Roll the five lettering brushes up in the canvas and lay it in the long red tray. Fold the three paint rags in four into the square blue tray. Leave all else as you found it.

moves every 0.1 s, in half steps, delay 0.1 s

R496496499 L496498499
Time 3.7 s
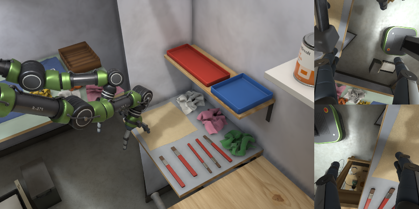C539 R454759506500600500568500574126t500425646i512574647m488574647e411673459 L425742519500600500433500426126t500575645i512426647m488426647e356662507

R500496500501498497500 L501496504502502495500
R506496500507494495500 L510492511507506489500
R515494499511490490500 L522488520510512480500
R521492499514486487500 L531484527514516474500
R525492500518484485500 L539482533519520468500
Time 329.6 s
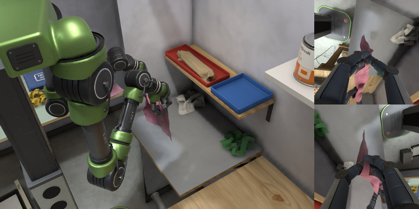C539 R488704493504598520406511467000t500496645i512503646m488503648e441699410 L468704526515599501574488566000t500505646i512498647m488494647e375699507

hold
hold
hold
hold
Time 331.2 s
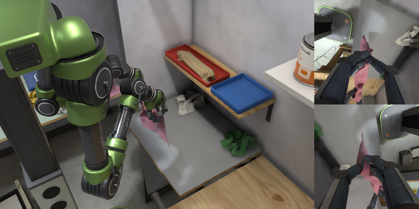C539 R484715489505598518407511466000t500496645i512503646m488503648e438698400 L463715523515599502574487566000t500505646i512498647m488494647e363697507

R529552517 L532552519
R537548521 L538548523
R540546522497498499500 L540546524498500501500
R540544524 L540544524499502503500
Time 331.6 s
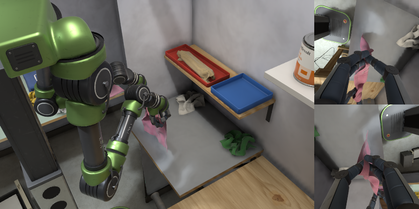C539 R488722492505598518407511466000t500496645i512503646m488503648e438699401 L468722526515599502575488566000t500505646i512498647m488494647e365697506

R541542526496496499500 L540542524
R543540525 L540540524499502503500
R543540525496496501500 L543540525499502503500
R543540525496496501500 L543540525499502503500
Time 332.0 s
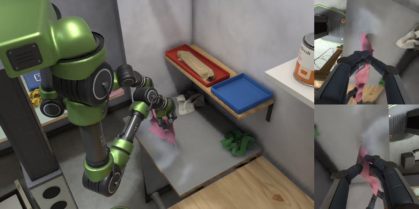C539 R496730497504599516407510464000t500496645i512503646m488503648e439699407 L475730531513599500575490565000t500505646i512498647m488494647e372698506

R543540525496496501500 L543540525501502502500
R543540525496496501500 L542540523501502502500
R543540525496496499500 L542540523499502504500
R542540523496496499500 L543538525
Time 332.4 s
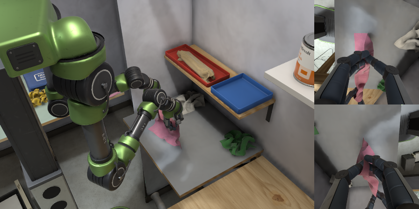C539 R502736501503599514408508462000t500496645i512503646m488503648e443700413 L482736534512599500576491564000t500505646i512498647m488494647e379699507

R543540525496496499500 L543540525499502504500
R543540525 L543540525
R543540525498496501500 L543540525
R542540523 L540540524500502500500
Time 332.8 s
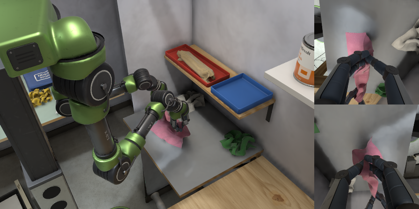C539 R510744505502599511409507459000t500496645i512503646m488503648e446699419 L490744539509600499577493563000t500505646i512498647m488494647e387700509

R542540523 L540538524
R543538525 L543538525
R543538525 L543538525500500500500
R543538525 L543540525
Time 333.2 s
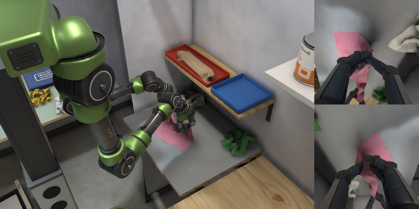C539 R517750509502599511409506458000t500496645i512503646m488503648e451698425 L497750543509600499577494563000t500505646i512498647m488494647e394699510

R543538525 L543540525
R542540523 L542540523
R540538524 L542536523
R538534523 L538532523
